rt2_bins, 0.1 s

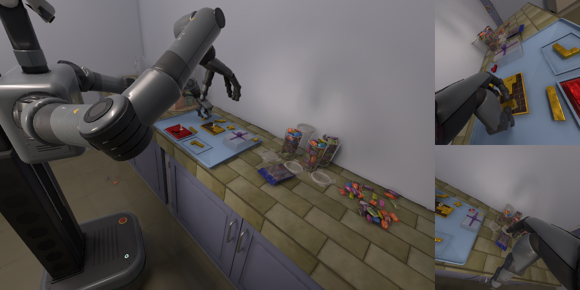R 566 -205 1119, 1 0 -100, 100 0 1, 96, tips 17 -11 123, 29 104 124, 6 105 125, -18 105 121. L 713 227 817, 0 1 -100, -63 78 1, 4, tips 17 -31 108, 25 -58 109, 6 -45 63, -14 -43 57. Base. Camera 257 -792 1345, 41 74 -54, 90 -44 8

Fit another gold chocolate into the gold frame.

0 128 128 128 128 128 128 0 128 128 128 128 128 128 128 128 128 128 128 128 128 127 123 128 128 117 255 128 128 128 128 128 128 128 128 128 128 128 128 128 128 128
